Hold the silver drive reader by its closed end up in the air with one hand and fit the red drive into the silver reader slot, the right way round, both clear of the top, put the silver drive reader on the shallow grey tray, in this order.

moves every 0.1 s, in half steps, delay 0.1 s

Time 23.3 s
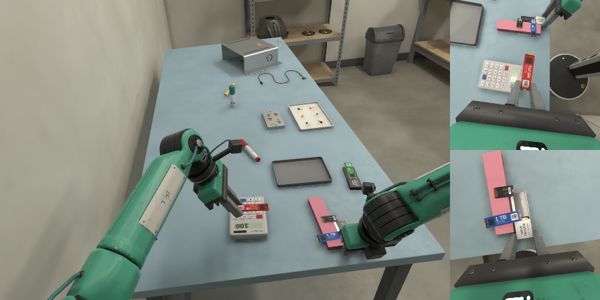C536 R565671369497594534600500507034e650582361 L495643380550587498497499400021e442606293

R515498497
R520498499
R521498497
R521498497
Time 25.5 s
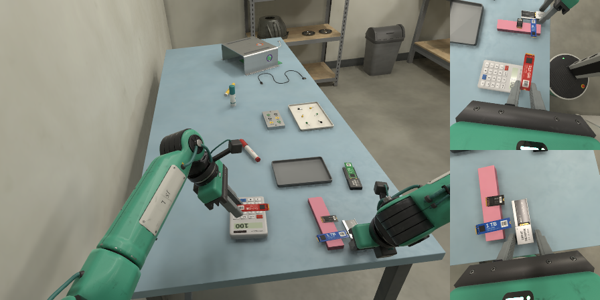C536 R570671372497590544600500507034e652577359 L495643380550587498497499400021e442606293

hold
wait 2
R503490500
R506482502
R505468507502498501500
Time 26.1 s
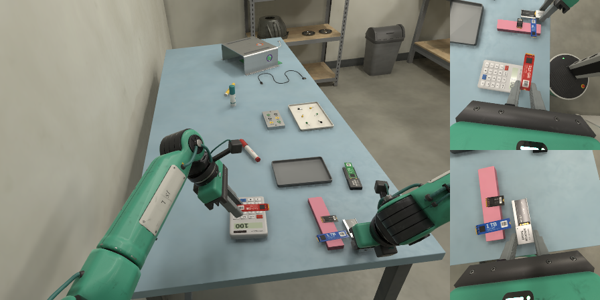C536 R571669373497590544600500507034e653575358 L495643380550587498497499400021e442606293

R501456511502494501500
R493452515500484500500
R483454514500474500500
R473460513502466501500
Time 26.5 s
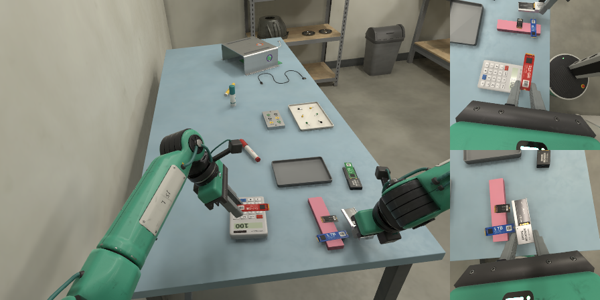C536 R570660376492590543598500518034e655567356 L495643380550587498497499400021e442606293

R467466511502462501500e508492488
R464470511500462500500e504502493
R460472510500460500500e501502498
R457478507500460500500e495506506 Le509504502
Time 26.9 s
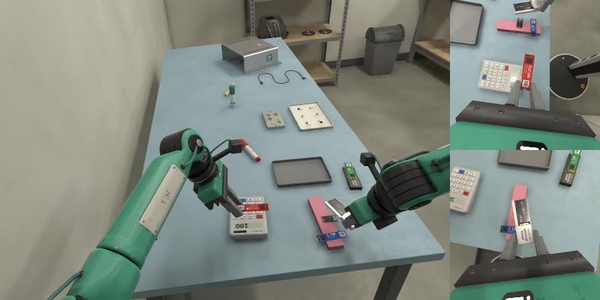C536 R562654379480590539589500545034e656565354 L495643380550587498497499400021e442606293

R454482508502460501500
R455484506502460501500 L500498497
R452484504502460501500
R453486502500462500500
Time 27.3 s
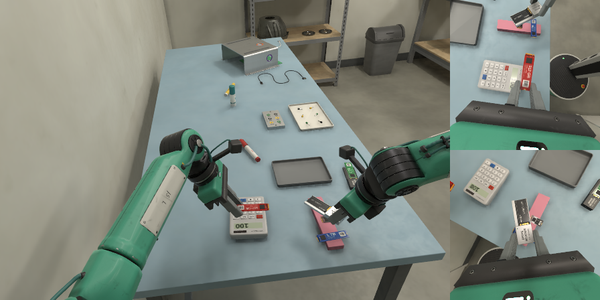C536 R553651380471590533575500566034e655567355 L495643380550587498497499400021e442607293

R452486504500460500500
R452488504502460501500
R452488501502460501500
R453490499502460501500
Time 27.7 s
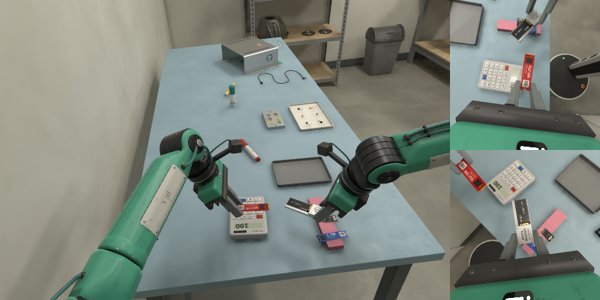C536 R542649381462590522550500587034e651574360 L495643380550587498497499400021e442607293

R453490499500460500500
R453490499500460500500
R454490498500462500500
R457492498502466501500
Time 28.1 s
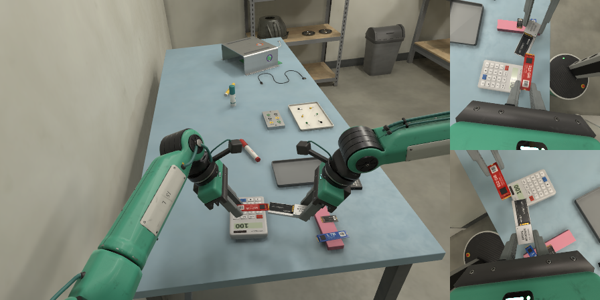C536 R532647382457590510523500597034e646582364 L495643380550587498497499400021e442607293

R466494497502470501500
R474494496502478501500
R481494497500484500500
R490496497500490500500
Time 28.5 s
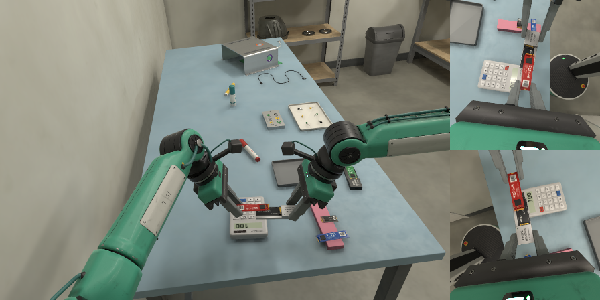C536 R526646382456590503507500600034e642586367 L495643380550587498497499400021e442607293

R494498498500494500500
hold
hold
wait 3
L505506497500498500500
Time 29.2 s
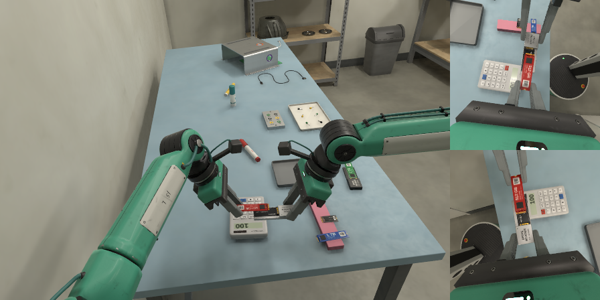C536 R525646382456590501503500600034e641587368 L495643380550587498497499400021e442607293

L511514496
L515516495499498502500
L514514496
L510510498500498500500
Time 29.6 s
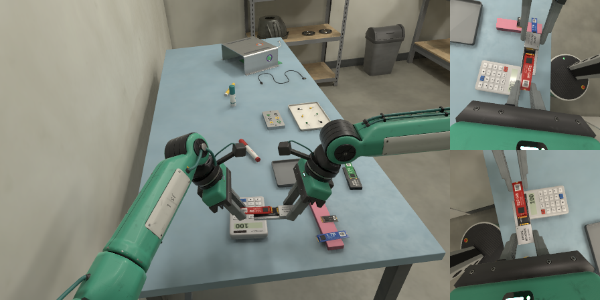C536 R525646382456590501503500600034e641587368 L498647380549587498499498400021e444608293

R498496496 L505504497
L501500496
hold
hold
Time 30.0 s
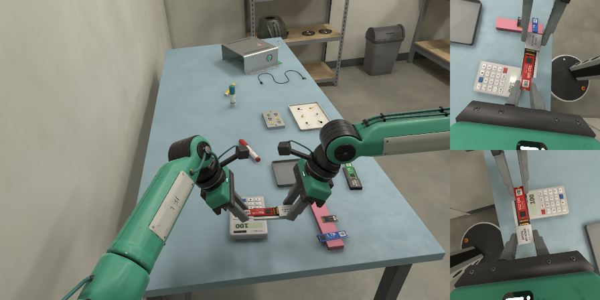C536 R525646381456590501503500600034e640587368 L498648380550587498499498400021e444609293

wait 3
L500496497498500499500
L503496497
L505498497
L508498497
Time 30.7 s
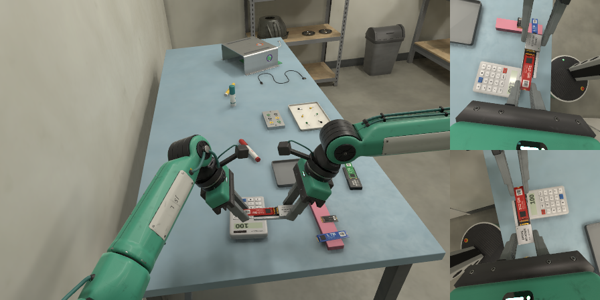C536 R525646382456590501503500600034e641587368 L499647380550586497499497400021e444609293

L511498496
L514498496500500497500
L517500496
L517500496
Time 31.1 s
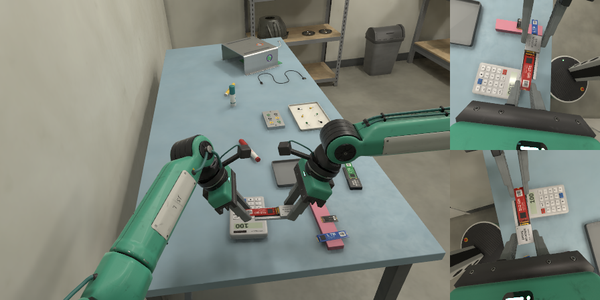C536 R526646382457590501503500600034e641587368 L500648380551586497500497400021e445609293

L520498496
R493496496 L520498496500500497500
L522498496501500496500
L522498496
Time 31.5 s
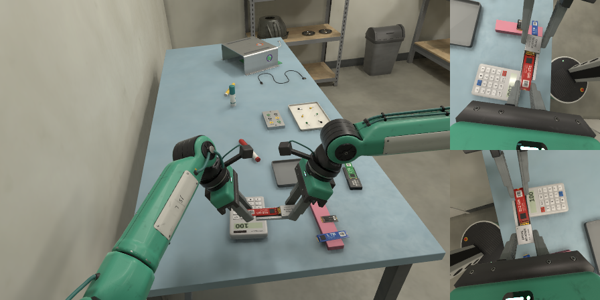C536 R527647382458591501503500600034e641587368 L501648380551586497500497400021e446609293

hold
hold
hold
L507496495
L498496496500500500500
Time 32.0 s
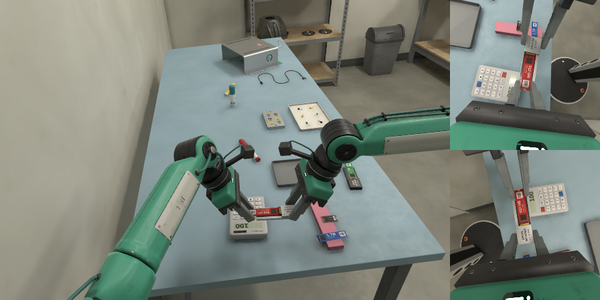C536 R527646382458591501503500600034e641587368 L502648380551586497500497400021e446610293

L493496496
L491496498500500503500
L493496496
hold
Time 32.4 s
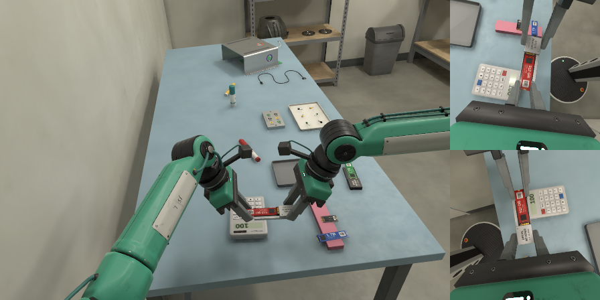C536 R525646382456590501503500600034e641587368 L500647380550587497500497400021e445609293

hold
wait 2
L500498497
L500498497500500500521
hold
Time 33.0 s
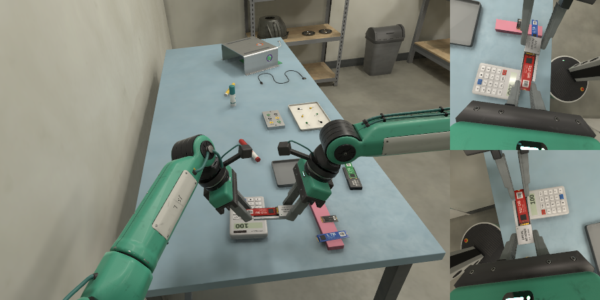C536 R525646381456590501503500600034e640587368 L500647380550587497500497400022e445609293

hold
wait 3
L493488496500500500510
L484474497
R498498496 L476454498
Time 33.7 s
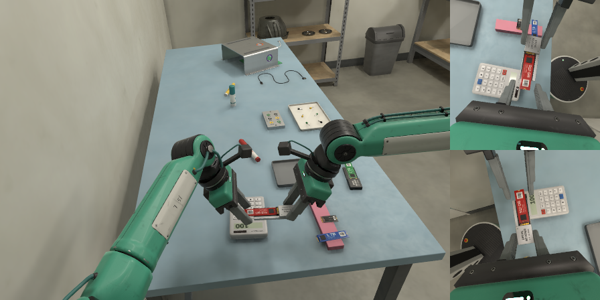C536 R525646381456590501503500600034e641587368 L500647380550587497500497400047e445608293

R500498500 L476444498
R512498510 L483450498
R526498525500498500500 L494462498
R540500542 L500478497
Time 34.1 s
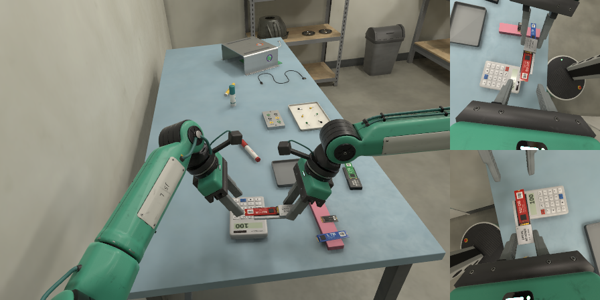C536 R526646383456590501503500600034e641586368 L495637380550587497500497400052e441604294

R547504562500498500500
R551506578500498500500
R552508590500496500500
R551512594
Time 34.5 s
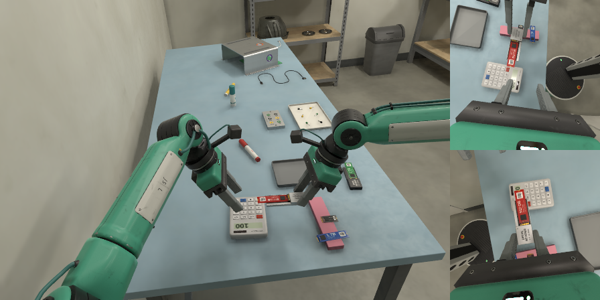C536 R537648398456590500500501600034e646581364 L495635380550587497500497400052e441602294

R547516596501498498500
R544518596501498498500
R543520598501496498500
R540524595
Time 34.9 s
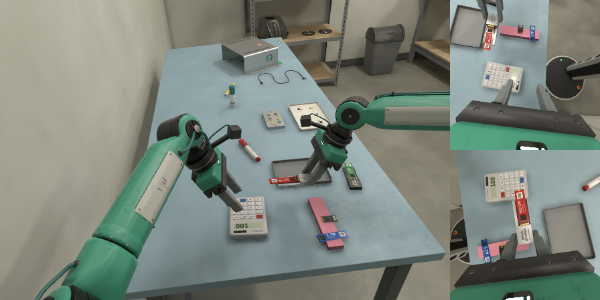C536 R546651416456590499498501600034e645583365 L495635380550587497500497400052e441602294

R535530594503498500500 L498498496
R530534581503498500500e461536524
R525536566501498498500e461530524
R516534546e466528518
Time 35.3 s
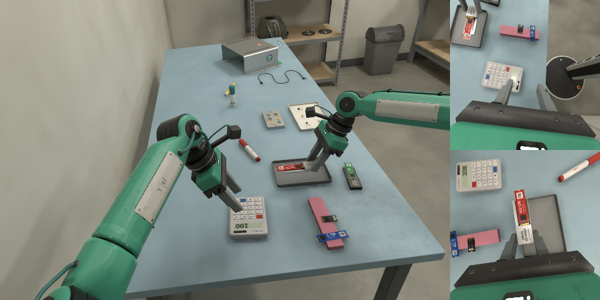C536 R554659438457590498496500600034e637591370 L495635380550587497500497400052e441603294

R509532526
R505524512
R502516504
hold
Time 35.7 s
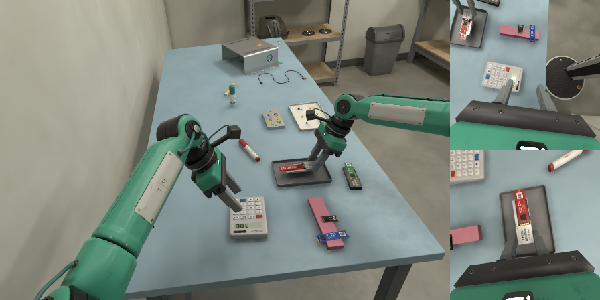C536 R556665444457590498495500600034e634594371 L495635380550587497500497400052e441602294

R500500497
hold
hold
R498500496
R498504496
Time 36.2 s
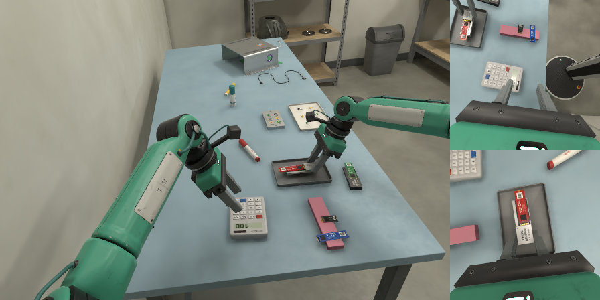C536 R556666444457590498496500600034e633595372 L495635380550587497500497400052e441602294

R500508497
R500508497
R500508497
R500506497
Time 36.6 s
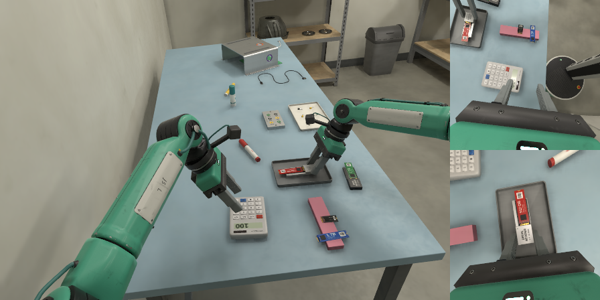C536 R556668444457590498496500600034e633595372 L495635380550587497500497400052e441602294

R500504497
R500502497
R500496497
hold
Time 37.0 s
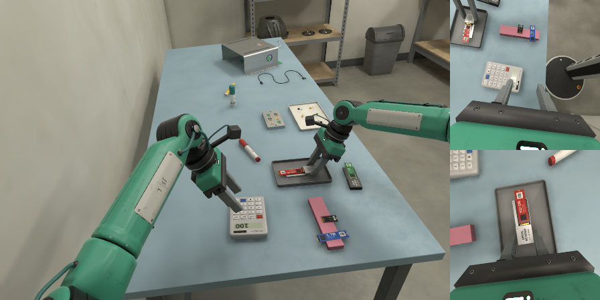C536 R556669444457590498496500600034e632596372 L495635380550587497500497400052e441602294

hold
hold
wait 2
R500496497500498500513
hold
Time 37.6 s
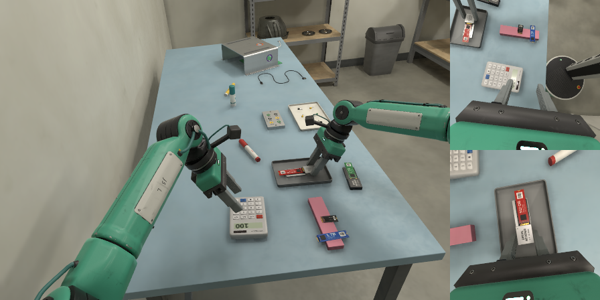C536 R556669444457590498495500600034e632596372 L495635380550587497500497400052e441602294

hold
R501498496
R501494496
R504484495
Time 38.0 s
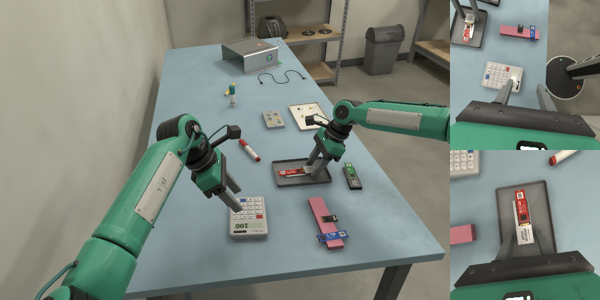C536 R556669444457590498495500600047e632596372 L495635380550587497500497400052e441602294

R507470495
R512454489
R517440477
R523430461
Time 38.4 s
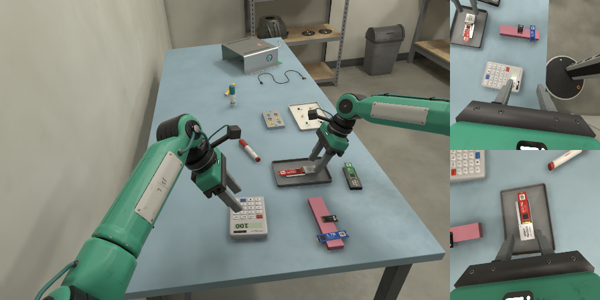C536 R559661442457590498495500600047e637591370 L495635380550587497500497400052e441602294

R523428451
R522438450
R518450455
R512468465
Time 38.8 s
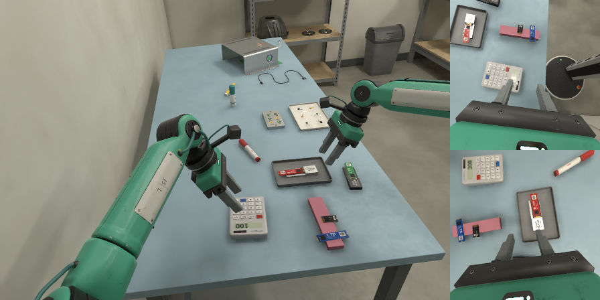C536 R563649434457590498495500600047e644583366 L495635380550587497500497400052e441602294

R508478475
hold
hold
hold
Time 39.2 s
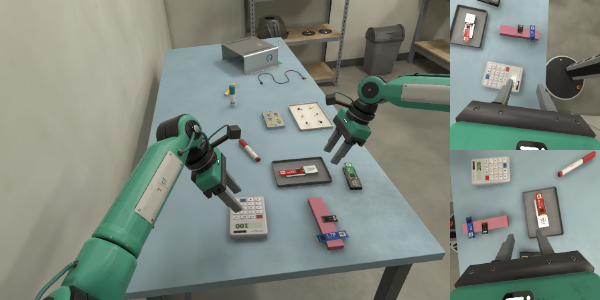C536 R564645430457590498495500600047e648578363 L495635380550587497500497400052e441602294

hold
hold
hold
hold
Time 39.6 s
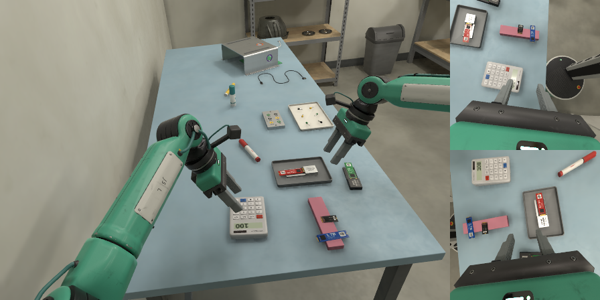C536 R564645430457590498495500600047e648578363 L495635380550587497500497400052e441602294

hold
hold
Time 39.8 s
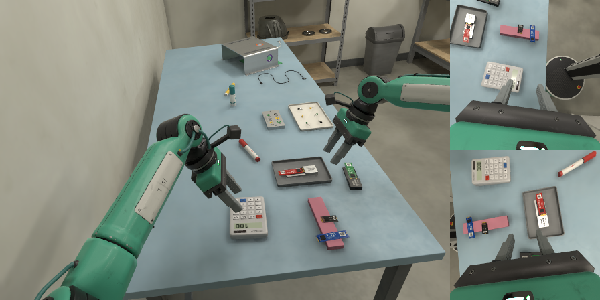C536 R564645430457590498495500600047e648578363 L495635380550587497500497400052e441602294

hold
hold
hold
hold
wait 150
done
